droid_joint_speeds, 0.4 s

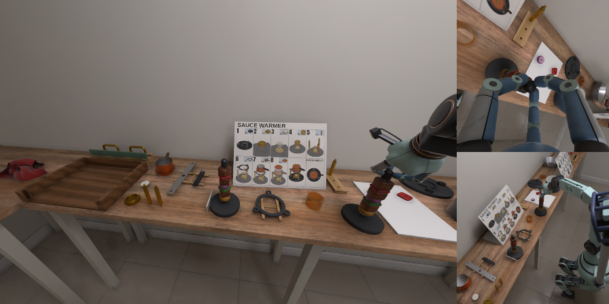R joints 35 -8 94 11 44 55, 474 -270 213, 53 -33 -78, -12 -94 31, 15, tips 0 -18 146, 9 6 143, -15 11 145. Torso joints 67. Base. Camera 99 211 478, 88 0 -47, 0 -100 0

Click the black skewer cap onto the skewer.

[0.00, -0.01, -0.06, -0.01, 0.06, 0.01, 1.00, 0.000, 0.000, 0.000, 0.000, 0.000, 0.000, 0.000, 0.000, 0.000, 0.000, 0.000, 0.000, 0.000]
